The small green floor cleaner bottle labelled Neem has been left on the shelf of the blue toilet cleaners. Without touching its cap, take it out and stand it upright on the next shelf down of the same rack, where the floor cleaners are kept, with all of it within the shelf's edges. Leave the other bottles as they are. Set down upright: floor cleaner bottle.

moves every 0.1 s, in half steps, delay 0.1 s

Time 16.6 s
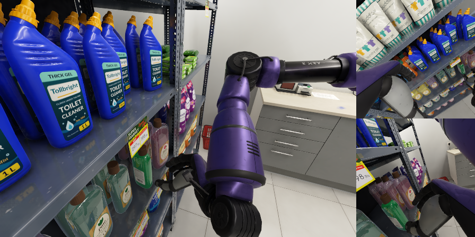C531 R492633364426557535543500590066t526536718i537628720m507628719r478629713l452633691e564538398 L498499254500600499594500467168t526519716i537318718m507317719r478316713l451319680e540476131

done
